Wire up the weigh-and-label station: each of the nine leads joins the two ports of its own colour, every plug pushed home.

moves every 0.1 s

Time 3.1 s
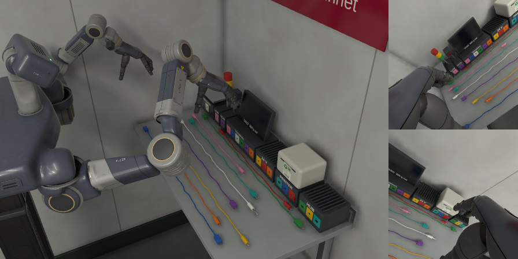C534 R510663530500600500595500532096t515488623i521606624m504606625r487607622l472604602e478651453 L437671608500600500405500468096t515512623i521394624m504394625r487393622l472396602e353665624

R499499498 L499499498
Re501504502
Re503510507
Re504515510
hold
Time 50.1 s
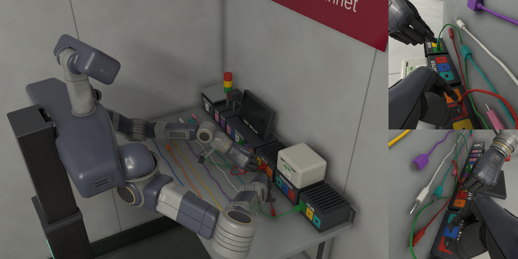C534 R556749514567571522469500595009t514529623i517562627m506543573r490542564l478540557e513682409 L547753559566567533456500590002t515466624i516440625m507457574r490459564l478460558e431726592

R501498501500516499500i499502499e476573497 L494495498t500502500r500501501
R501500503500516500500t500502500r500500502 L494495499r500501501
R500500504500520500500r500499501l501499501 L491493498l501501501
R500500504500526499500t500502500i499500500r500499501 L487489497
R500500503500530499500 L485489504
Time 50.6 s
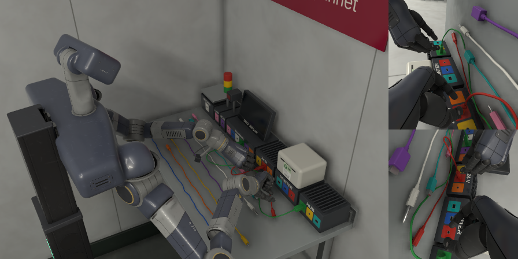C534 R558749514570571496506499600008t514530624i516564626m507543574r490540566l479539559e502717415 L543750558566568533456500590005t515468624i515438625m507456574r490460566l479461559e428727592

R500500504500531499500 L486492513500501501500
R501501505500531499500 L487496519
R501501505499531499500e510514547 L487497522499501501500
R501501505499530499500e515505547 L487498522
R502500505500530499500t500501500e515500547 L488497521500501501500
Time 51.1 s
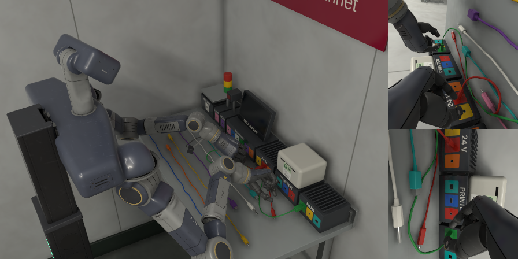C534 R558749515557571458560499580007t514531624i515564626m507543574r490540566l479539560e503730440 L536747568566569531457500590005t515468624i515438625m507456574r490460566l479461559e421727596

R502500504500530499500e515496547 L489497519
R503500503499530499500e514492546 L490497518499500501500
R503500503499530499500 L491498515499500501500
R503500503500530499500 L492498513500501501500
R503500502500528500500 L493499511
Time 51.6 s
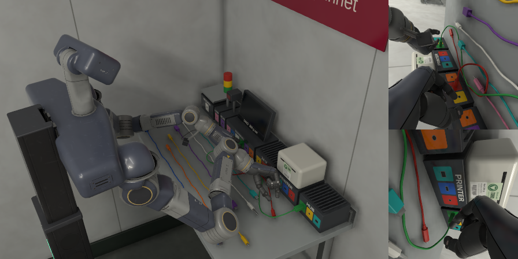C534 R559750515525570433594498534007t515532624i515564626m507543574r490540566l479539560e509726464 L531746577565570530458500591005t515468624i515438625m507456574r490460566l479461559e416726599

R503500501500526500500 L494499509
R502500500500520499500 L496499506
R501499500500514499500 L497499504
R500499499501508500500 L497499502
hold
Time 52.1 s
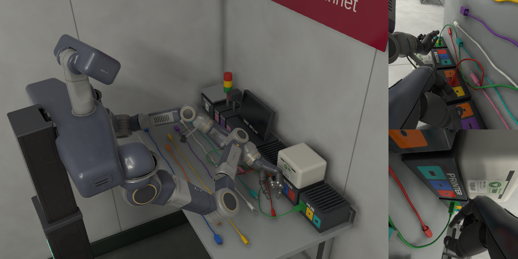C534 R559750516502570429600498500007t515532624i515564626m507543574r490540566l479539560e510721477 L529746581565570530458500591005t515468624i515438625m507456574r490460566l479461559e414726600

hold
hold
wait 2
R500500498 L500499499
L500499498
hold
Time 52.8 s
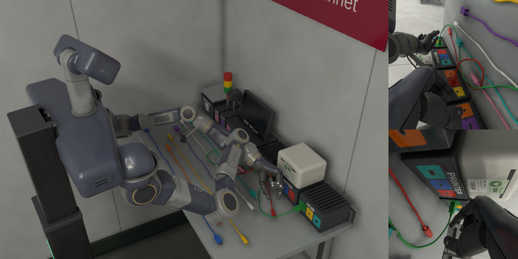C534 R560750515502571429600498501007t515532624i515564626m507543574r490540566l479539560e510721477 L530746581565570530458500591005t515468624i515438625m507456574r490460566l479461559e414726600

hold
hold
R499507499
R499517500500499500500
R499525500
R500527500500499500500e495504500
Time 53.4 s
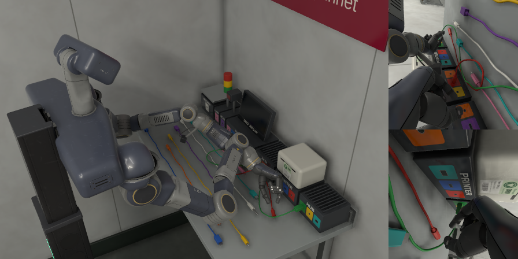C534 R560757516502570429600498501007t515532624i515564626m507543574r490540566l479539560e508723477 L530746581565570530458500591005t515468624i515438625m507456574r490460566l479461559e414726600

R499524499
R499516498
R499508498
hold
Rt501500500
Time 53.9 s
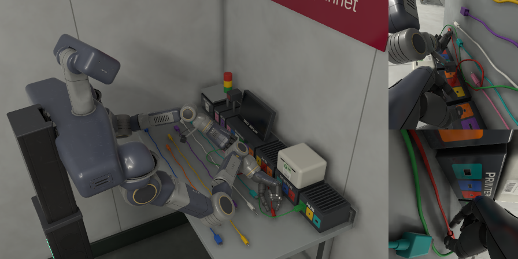C534 R560764515503570429600498502006t514532624i515564626m507543574r490540566l479539560e507725477 L529746581565570530458500591005t515468624i515438625m507456574r490460566l479461559e414726600

Ri500499500
Rt501503500i501495500
Rt501504500
Ri501493499
Rt500504500i501492499
hold
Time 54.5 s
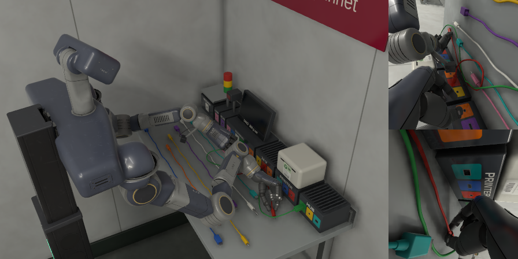C534 R560764515503570429600498502000t515536624i516559626m507543574r490540566l479539560e507725477 L530746581565570530458500591005t515468624i515438625m507456574r490460566l479461559e414726600

Rt500504500i501494500
Rt500504500i501493499
Rt501501499i501495498
Rt501503498i501493497m500500498r500500498l500500498
Rm500500497r500500497
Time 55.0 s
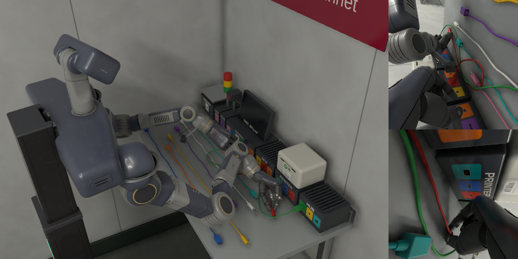C534 R560764515503570429600498502000t515537624i516556626m507543573r490540565l479539559e507725477 L530746581565570530458500591005t515468624i515438625m507456574r490460566l479461559e414726600

Rt500506499i501493499m500500497l500500497
Rm500500497r500500497
Rm500500497r500501498l500501498
Rt501505499i501493498r500501498
hold
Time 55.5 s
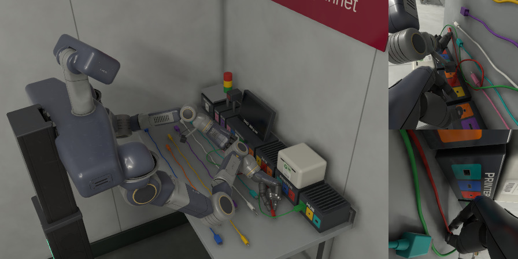C534 R560764515503570429600498502000t514538625i516555627m507543569r490541561l478540556e507725477 L529746581565570530458500591005t515468624i515438625m507456574r490460566l479461559e414726600

R499493501500498500500
R499484504500496500500
R498474507500490500500
R497468509500482500500
R496473506500478500500
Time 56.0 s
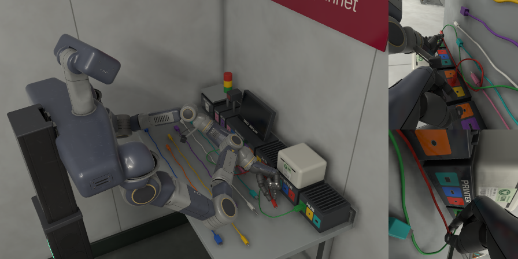C534 R560753519517570431597498522000t515537625i516555626m507543569r490541561l478540555e508724473 L530746581565570530458500591005t515468624i515438625m507456574r490460566l479461559e414726600

R496482501500476500500e504504472
R496490497500475500500
R497495495499474500500
R496498494499474500500
R496498494500475501500
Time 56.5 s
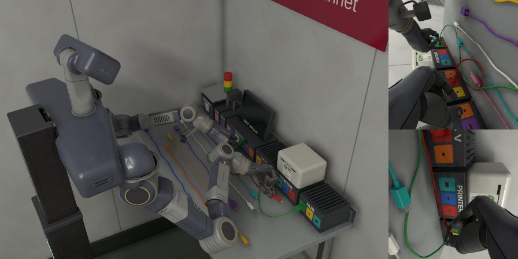C534 R559749518548570446576499565000t515537625i516555626m507543569r490541561l478540555e507729455 L530746581565570530458500591005t515468624i515438625m507456574r490460566l479461559e414726600

R496498494500475501500e490505460
R497498494500474500500e489502459
R497498493500474500500e488500460
R497498493500475500500e489496461
R498498493500475501500e492489461
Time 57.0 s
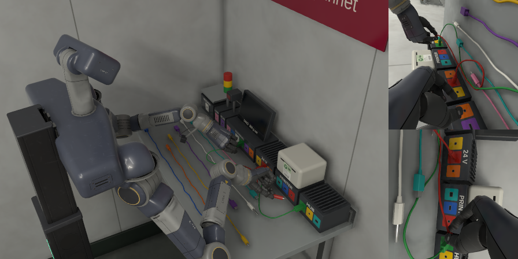C534 R558748516567570474536499593000t515537625i516555626m507543569r490541561l478540555e500730433 L530746581565570530458500591005t515468624i515438625m507456574r490460566l479461559e414726600

R498498493500474501500e496482461
R498498493500474500500e502473461
R498498494500474500500
R499499494500474501500
R500500494500475501500
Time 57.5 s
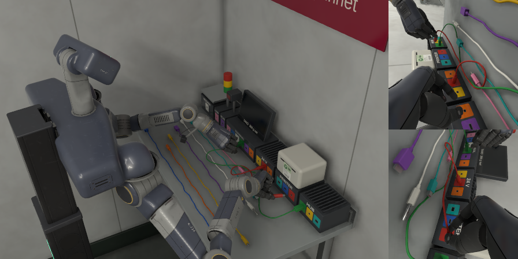C534 R557748514571570509487500599000t515537625i516555626m507543569r490541561l478540555e502713412 L530746581565570530458500591005t515468624i515438625m507456574r490460566l479461559e414726600

R503502496500481501500
R506506500500487500500e522450498
R507509503500491500500e524452508
R508509502500492500500e519465511
R509509502500492500500e508494508
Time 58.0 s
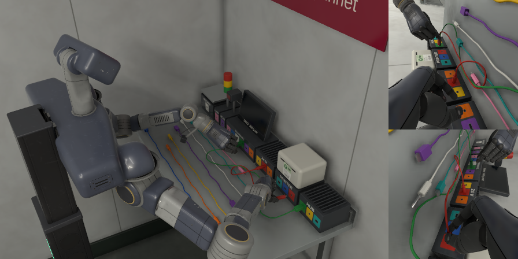C534 R561752515567570524466500594000t515537625i516555626m507543569r490541561l478540555e512687410 L530746581565570530458500591005t515468624i515438625m507456574r490460566l479461559e414726600

R510511503500492500500e498524506
R508512504500493500500e494535506
R504507503501495500500e495523504
Re499509503
hold
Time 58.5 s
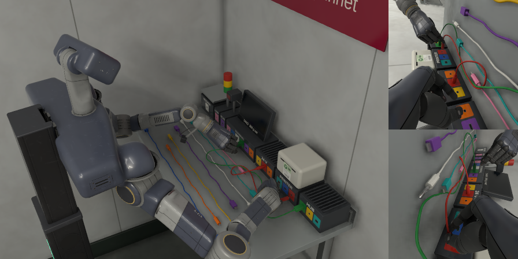C534 R565756516564570530458499591000t515537625i516555626m507543569r490541561l478540555e511697412 L530746581564570530458500591005t515468624i515438625m507456574r490460566l479461559e414726600

hold
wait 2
R498499500
hold
hold
R499499501500499499500
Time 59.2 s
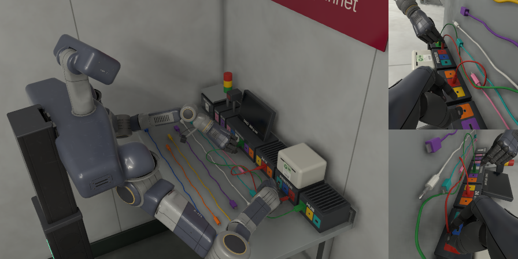C534 R564756517565570530458500591000t515537625i516555626m507543569r490541561l478540555e511697412 L530746581565570530458500591005t515468624i515438625m507456574r490460566l479461559e414726600

R499499502501497498500
R499499502
R501498501500499499500
R505499503
R510499505
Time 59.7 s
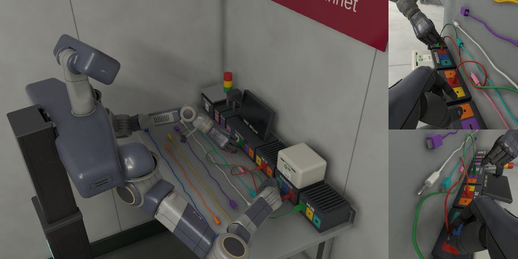C534 R566756518565569532455500589000t515537625i516555626m507543569r490541561l478540555e510700413 L530746581565570530458500591005t515468624i515438625m507456574r490460566l479461559e414726600

R512499505
R512498504
R516498503
R518498503
R518498502
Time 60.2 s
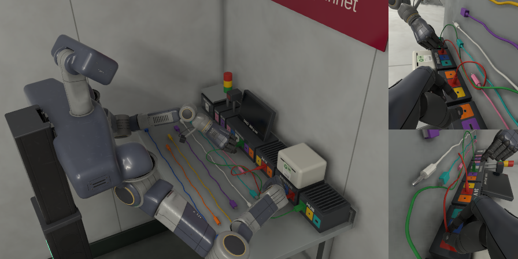C534 R569756520563570533454500589000t519537625i516554626m507543569r490541561l478540555e512702417 L529746580565570530458500591005t515468624i515438625m507456574r490460566l479461559e414726600

R513500501
R505500499
R497501498e498496494
R496501499e499497496
R497500500e499499498
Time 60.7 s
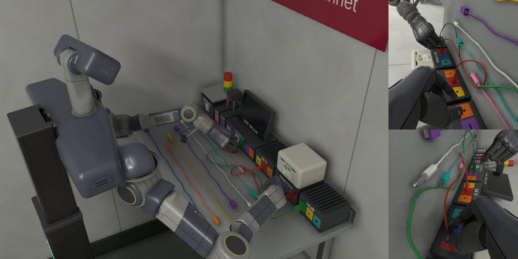C534 R569756519565569532455500589000t517537625i516554626m507543569r490541561l478540555e512701415 L530746581564570530458500591005t515468624i515438625m507456574r490460566l479461559e414726600

L497498499500500500500
R498500500
L499500500
hold
Le500492507
Le499483515
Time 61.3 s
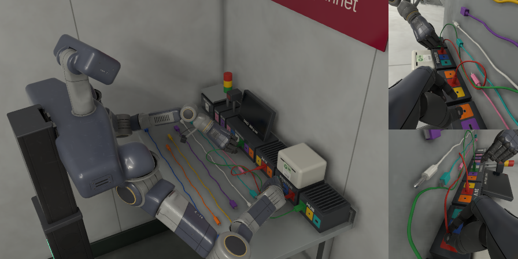C534 R569756519565569532455500590000t516537625i516555626m507543569r490541561l478540555e511701415 L530746580564571530458500591005t515468624i515438625m507456574r490460566l479461559e414724601

Le499478518
Le500477517
Le501478515
hold
hold
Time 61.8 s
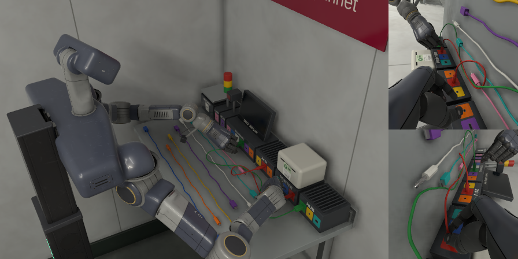C534 R569756519565569532455500590000t516537625i516554626m507543569r490541561l478540555e511701415 L530746581564571530458499591005t515468624i515438625m507456574r490460566l479461559e413714609

hold
Re498506501
Re492519502
Re487528504
Re486530507
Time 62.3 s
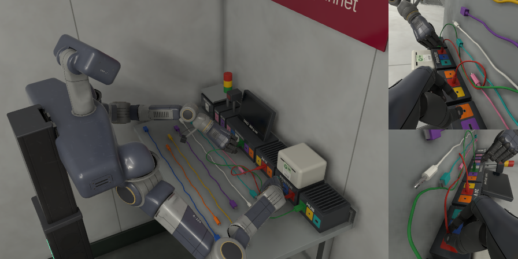C534 R568756519565569532455500589000t516537625i516554626m507543569r490541561l478540555e508708416 L530746581564571530458500591005t515468624i515438625m507456574r490460566l479461559e413714609

R499499500e485530509
Re485530511
Re488523510
hold
hold
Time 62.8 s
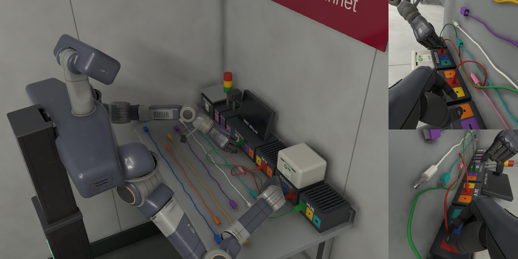C534 R568756519565569532455500589000t516537625i516554626m507543569r490541561l478540555e502721420 L530746581564571530458500591005t515468624i515438625m507456574r490460566l479461559e413714609

R498498499t500507498i501493498 L498499501
R493493496t500506498i501495498 L496499506500497500500
R487487494500501500500t500501499i500500499m500500503r500500502l500500502 L492500512500492500500
R480482494501504500500t500494500i499507500m500500505 L487501520499487500500
R477482497500509500500t500492500i499509500m500500505l500500503 L484500526499483499500
